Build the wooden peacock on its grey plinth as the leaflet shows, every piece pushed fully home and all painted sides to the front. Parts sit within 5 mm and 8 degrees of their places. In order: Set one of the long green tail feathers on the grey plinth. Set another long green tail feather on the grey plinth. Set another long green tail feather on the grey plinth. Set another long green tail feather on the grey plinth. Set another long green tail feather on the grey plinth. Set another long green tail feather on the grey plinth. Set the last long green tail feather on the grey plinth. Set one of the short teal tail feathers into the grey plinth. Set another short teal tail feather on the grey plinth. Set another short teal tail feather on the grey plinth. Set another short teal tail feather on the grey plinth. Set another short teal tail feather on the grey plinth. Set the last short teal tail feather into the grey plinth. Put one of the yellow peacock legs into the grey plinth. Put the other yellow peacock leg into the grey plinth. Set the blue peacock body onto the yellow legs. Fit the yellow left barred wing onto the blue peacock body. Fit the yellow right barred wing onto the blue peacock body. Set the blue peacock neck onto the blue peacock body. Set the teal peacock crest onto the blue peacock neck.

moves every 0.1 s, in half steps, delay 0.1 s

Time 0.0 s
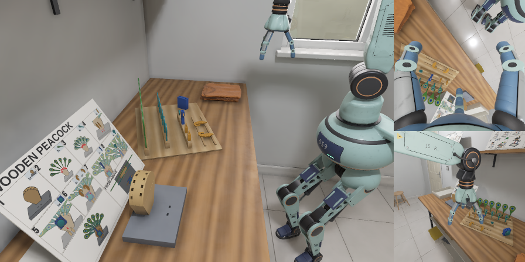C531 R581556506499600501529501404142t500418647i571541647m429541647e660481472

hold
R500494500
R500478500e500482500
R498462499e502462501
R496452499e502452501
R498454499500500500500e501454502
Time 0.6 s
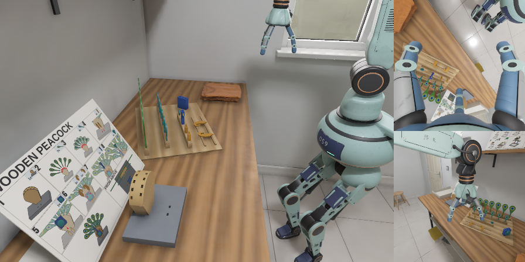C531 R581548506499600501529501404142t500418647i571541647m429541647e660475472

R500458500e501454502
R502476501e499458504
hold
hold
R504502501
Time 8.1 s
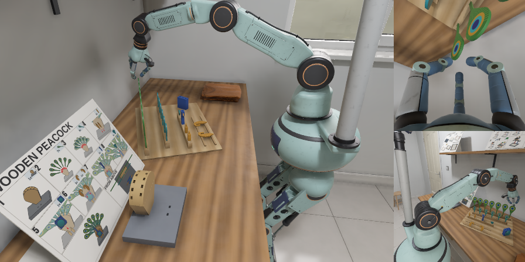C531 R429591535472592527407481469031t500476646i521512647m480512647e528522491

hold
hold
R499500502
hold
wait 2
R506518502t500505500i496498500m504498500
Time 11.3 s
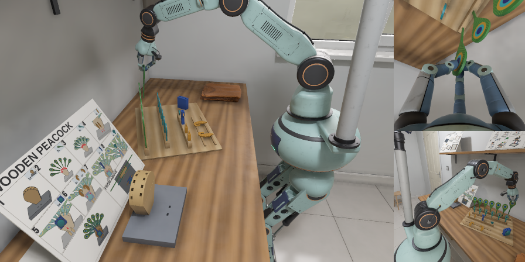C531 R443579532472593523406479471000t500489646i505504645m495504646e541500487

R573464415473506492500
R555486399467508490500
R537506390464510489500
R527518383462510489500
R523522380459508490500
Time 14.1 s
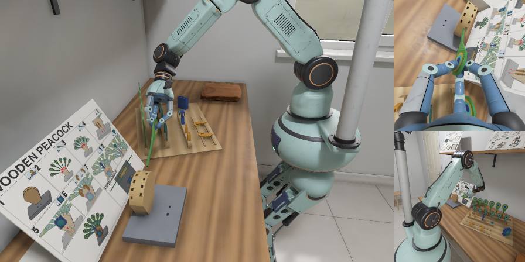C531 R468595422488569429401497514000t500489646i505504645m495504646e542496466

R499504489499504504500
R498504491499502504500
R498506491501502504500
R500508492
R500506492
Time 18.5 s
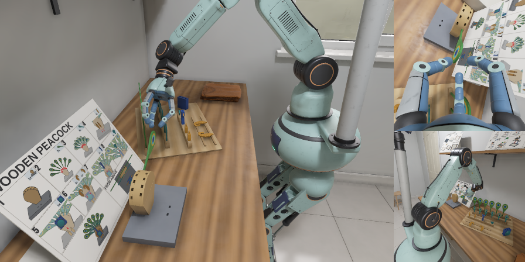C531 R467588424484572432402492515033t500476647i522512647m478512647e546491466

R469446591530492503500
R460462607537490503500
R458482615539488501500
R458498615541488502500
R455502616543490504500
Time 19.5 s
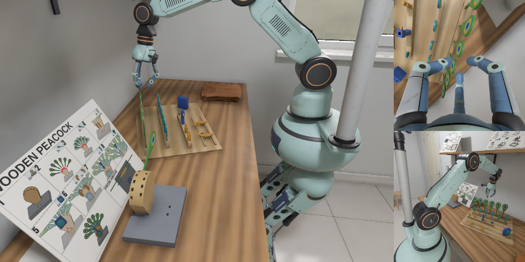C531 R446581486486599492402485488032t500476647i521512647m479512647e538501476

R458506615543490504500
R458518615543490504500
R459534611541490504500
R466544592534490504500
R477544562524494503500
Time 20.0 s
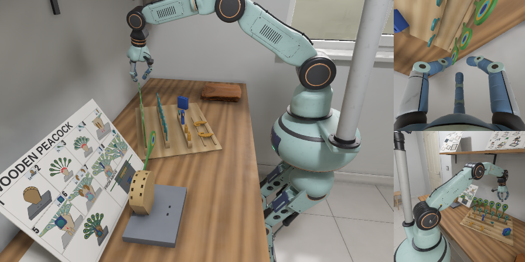C531 R436586516483595525404489475032t500476647i521512647m479512647e530513482

R488534534514496502500
R494518513
hold
R498502499502500501500
hold
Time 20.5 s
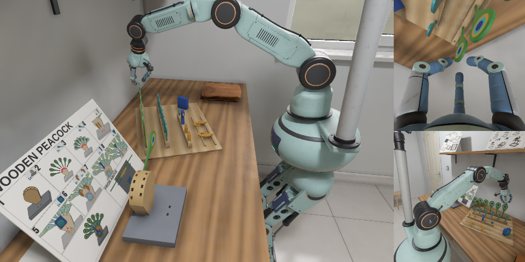C531 R434591521482594530404490472032t500476647i521512647m479512647e528517482

hold
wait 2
R500506500t500505500i495497500m504498500
R500516500
R501528498t500505500i495497500m504497500
R501534498t500505500i495497500m504497500
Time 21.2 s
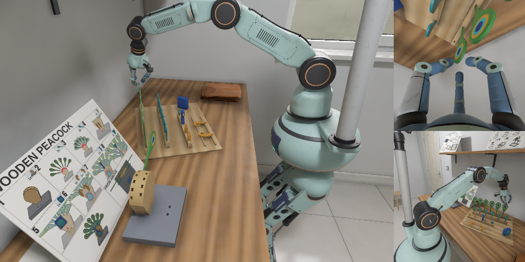C531 R434593521482593531404490472024t500481647i517510647m482511647e528518482

R501532498t500505500i495497500m504497500
R500520500t500505500i495497500m505498500
R498508499t500505500i495497500m505498500
Rt500505500i495497500m505498500
R500500500i494497500m505497500
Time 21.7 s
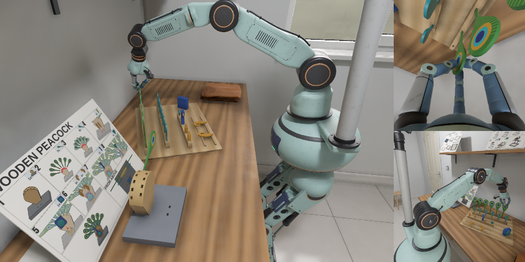C531 R434599520482593531404490472010t500487647i511507647m488507647e527519482

Rt500500499i499499499m505497499
Rm505496499
Rt500500499m505496499
Ri499498499m503497499
Rt500512494i486491491m512492491
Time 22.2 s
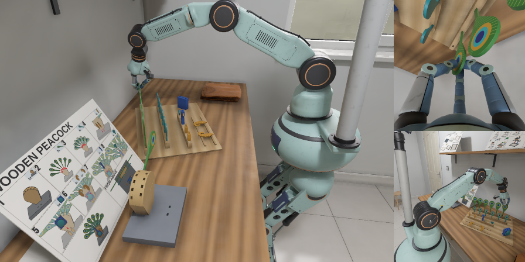C531 R434599520482593531404490472006t500487647i509506647m493505647e527519482

Rt500522487i474485480m523485480
Rt500528481i468481471m530481470
R500498500t500527482
R500486500
R500472500m529482472
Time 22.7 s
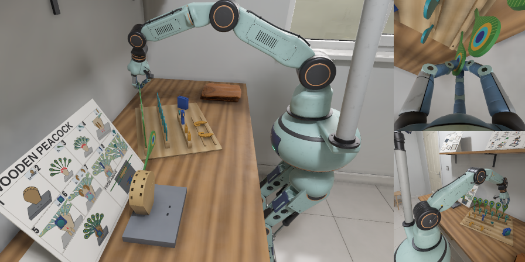C531 R434599520482593531404491472000t500489646i505504645m495504645e527519482

R502458501
R506450500i471482473
R528436492498502499500
R550424479496502499500
R569424464492504498500
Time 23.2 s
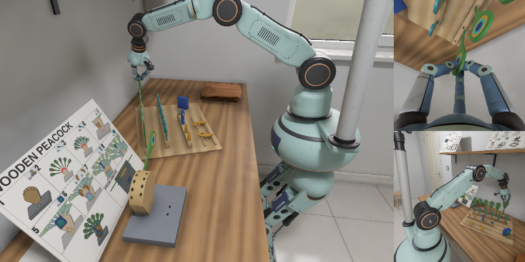C531 R438585519482594530404490473000t500489646i505504645m495504645e534507481

R580432449490504497500
R578436435488506497500
R574434426485506495500
R566432419483508495500
R559432415481508494500
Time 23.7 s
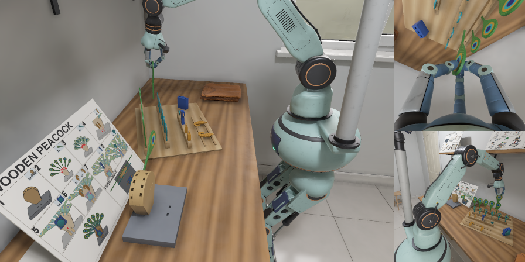C531 R458566503484597521403489478000t500489646i505504645m495504645e553487474

R551436407481508494500
R544440400479510494500
R534450393476510495500
R523460388475510495500
R514472381473512494500
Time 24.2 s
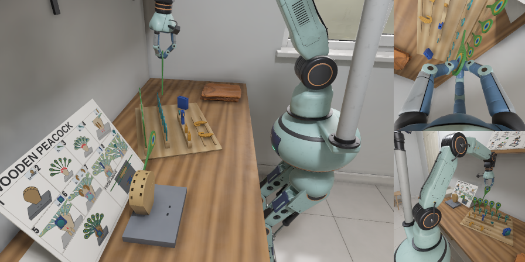C531 R470551476488599504401489489000t500489646i505504645m495504645e564479468

R506486381473512494500
R498504380473512494500
R492522379473512494500
R487538381473512494500
R485550389473510494500
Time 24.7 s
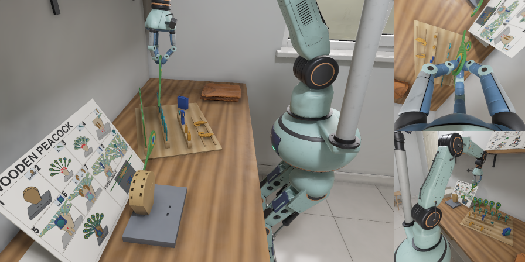C531 R471551444493598481400493502000t500489646i505504645m495504645e560481462

R486564394474510496500
R485576397476510497500
R485586404480508496500
R486590412484506497500
R491572433490504499500
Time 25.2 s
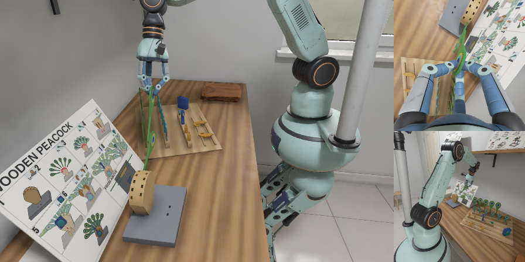C531 R467570416495593463401499511000t500489646i505504645m495504645e551488455

R495544461
R497522482498502501500
hold
hold
hold
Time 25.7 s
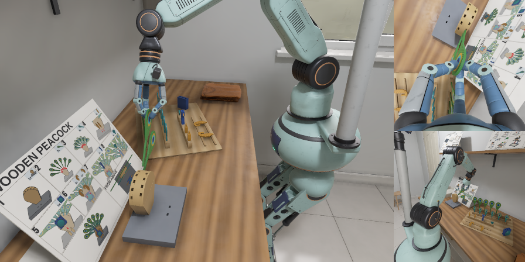C531 R466578408494591460401499513000t500489646i505504645m495504645e548490453

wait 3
R501502496499500502500
R502504494499502502500
R502506492499502502500
R500510494
R499510496
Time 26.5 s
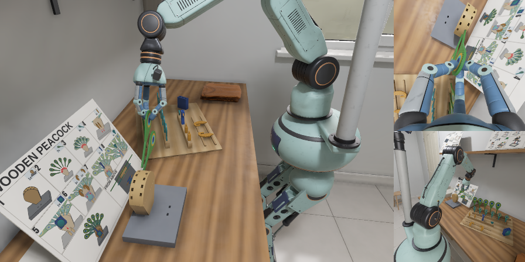C531 R466579407492591459401498514000t500489646i505504645m495504645e549490453

R499510496
R500508494
R498506491
R498506493
R500508494
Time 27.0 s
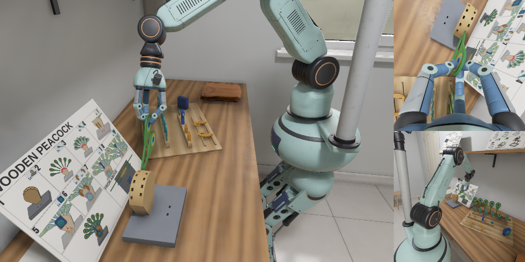C531 R466581405492591459401498513000t500489646i505504645m495504645e548491452

R500508494
R498508493
R498508491
R500508492
R500508494
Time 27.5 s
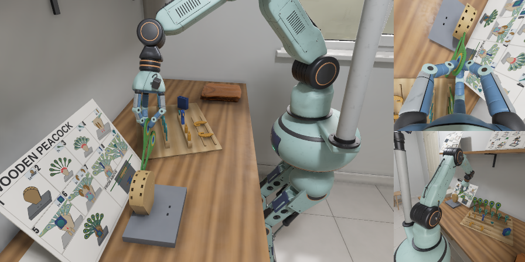C531 R466584403492591459401498513000t500489646i505504645m495504645e547492451

R500508494
R498506491
R500504494
hold
hold
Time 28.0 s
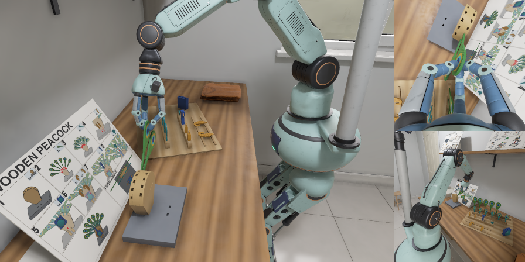C531 R466585402492591459401498514000t500489646i505504645m495504645e546493450

R499500498
hold
hold
R500502500
R500500500
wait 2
Ri472483473m528482472
Rm527482472
R501502498t500515492i485489487m515489487
R501504498t500502499i501499499m499499499
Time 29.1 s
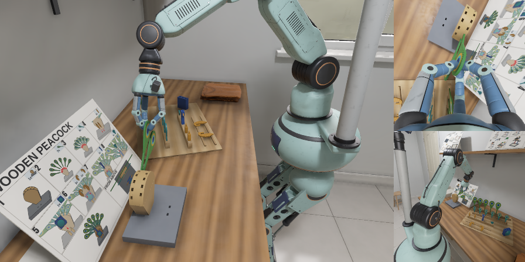C531 R466584402492591459401498513000t500489646i505504644m495504645e546493450

R499506498t500498500i505501500m495501500
Rt500496500i507502501m493502501
Rt500491500i513505501m486505501
Rt500486500i516508502m483508501
R502500501t500491500i511506501m489506501
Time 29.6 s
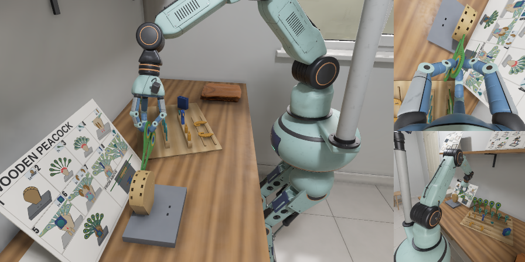C531 R466585402492591459401498513024t500479646i517509645m482509646e546493450

Rt500497500i505503501m495503501
R499496502
R500486506m501500500
R502468515i499500500
R503450524
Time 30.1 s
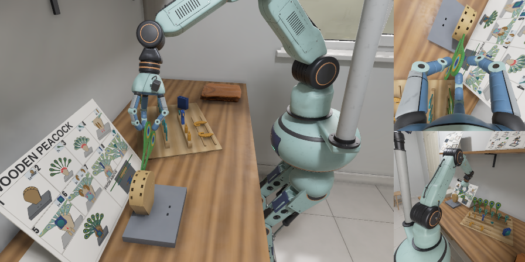C531 R466582403492591459401498514034t500476646i523512646m478512647e547492451

R500440535502498501500m501500500
R491438550506496500500i499500500
R481444570510494501500i499500500m501500500
R473460592516490503500m501500500
R468480607520488504500
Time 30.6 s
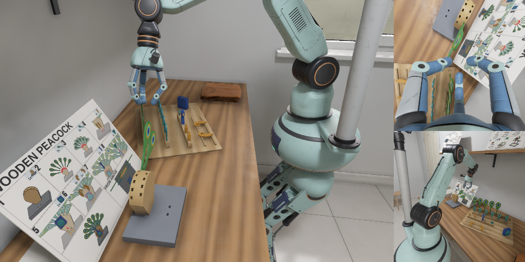C531 R463567420493594466400495509033t500476646i521512646m479512646e550489457

R466504615522488504500
R466518615522488504500
R466524615522488502500
R465524617522488502500
R466526613522488504500
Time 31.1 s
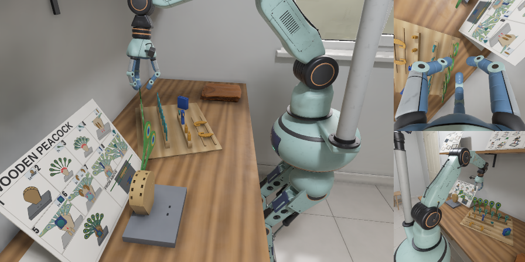C531 R453571452492598484400492496032t500476646i521512646m479512646e543494464

R466526615522488504500
R466524615522488504500
R466526615522488504500
R466528615521488506500
R466536613521488506500
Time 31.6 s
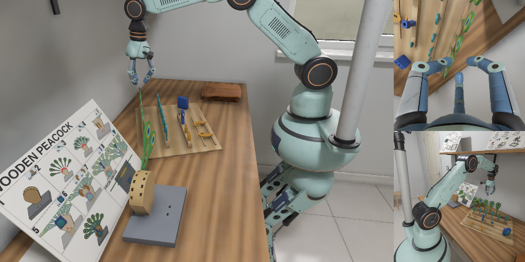C531 R444577484489599501402490483032t500476646i521512646m479512646e536503473

R469552605522488504500
R473562590518490503500
R480556561512494503500
R489540536508498502500
R496520513
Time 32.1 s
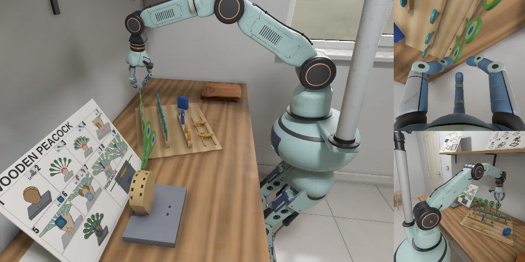C531 R438590505487598513404490475032t500476646i521512646m479512646e530513480

R499506502501500502500
hold
hold
hold
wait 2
R500506500t500504500i496498500m504498500
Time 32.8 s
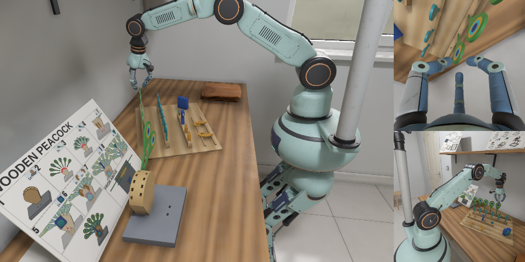C531 R438591505486598514404489475032t500476646i521512646m479512646e530513480

R500514500
R501526498t500504500i496498500m504498500
R501534498t500504500i496498500m504498500
R500530500t500504500i496498500m504498500
R500518500t500504500i496498500m504497500
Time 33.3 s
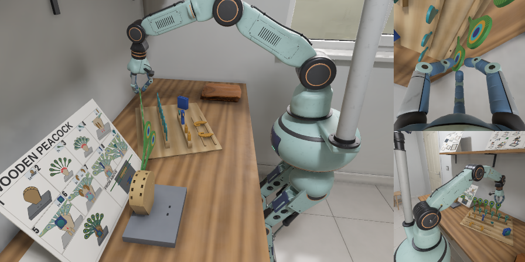C531 R438598505486598514404490475020t500482646i516509646m485509647e529515480

R500508500t500504500i496498500m504497500
Rt500504500i496498500m504497500
Rt500504500i496498500m505498500
Rt500504500i496497500m505498500
Rt500499500i496497500m505497500
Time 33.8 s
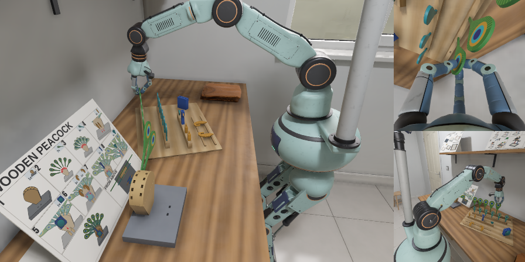C531 R438599505486598514404489475008t500487647i511506647m490506647e529515480

Rt500499500i495497500m500499500
Ri495497500
Rt500501500i498499499m502498499
Rt500512495i487492491m516491491
Rt500522487i476485479m527484479
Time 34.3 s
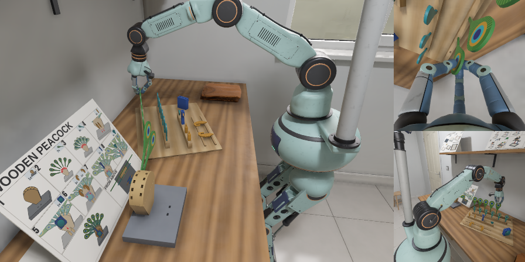C531 R438599505486598514404489475003t500487647i506504647m493504647e529515480

Rt500528481i469482469m533481469
Rt500526482i470482470
Ri470482471
Rm531481471
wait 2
R500486500
R500472500
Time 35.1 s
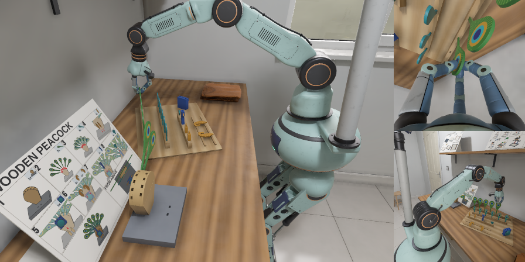C531 R438598505486598514404490475000t500489645i505503645m495504646e529515480

R502456501
R509448498
R531436486
R554430472498502499500
R575434451497504497500
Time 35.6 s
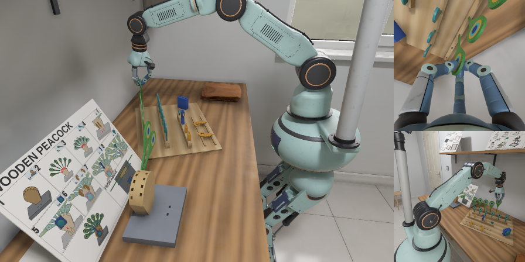C531 R442585503485598514404489475000t500489645i505503645m495504646e536503478

R584446435495506496500
R585452423493506496500
R585454417491506495500
R583454412491508495500
R577456410491508495500
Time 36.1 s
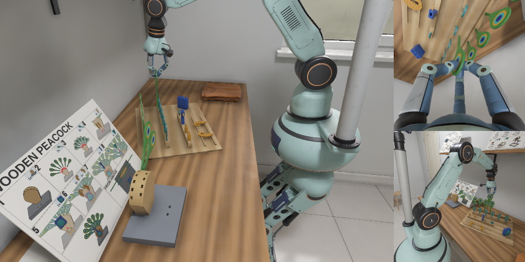C531 R465571484488599509402490480000t500489645i505503645m495504646e557483469

R572456405491508495500
R568458399489510495500
R561460393489510495500
R552464388487510494500
R539468384487510494500
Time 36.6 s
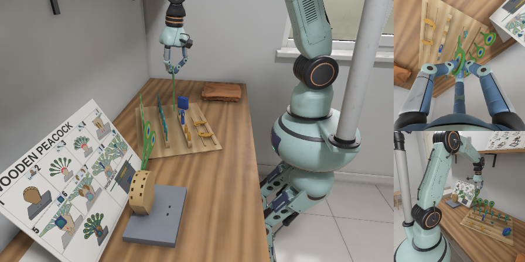C531 R483559457491600502401491490000t500489645i505503645m495504646e573474463

R525474380487510494500
R508480375487512496500
R490488374485512495500
R470496376485512495500
R454504380485512495500
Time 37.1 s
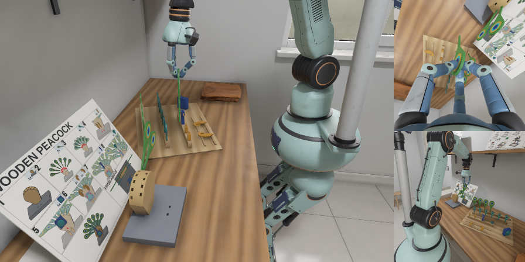C531 R486553424494599491400494501000t500489645i505503645m495503646e569477456

R437512388487512496500
R427522395488510497500
R425542409488508497500
R431558423490506499500
R451554446494504500500
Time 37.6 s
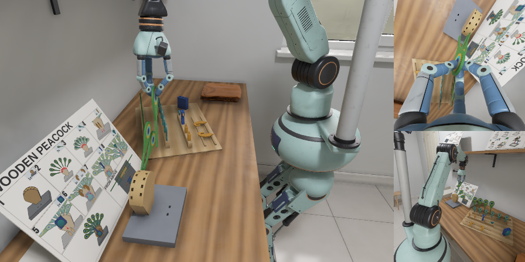C531 R469560397497598482401499510000t500489645i505503645m495503645e548493442

R476540468
R492522485498502501500
hold
hold
hold
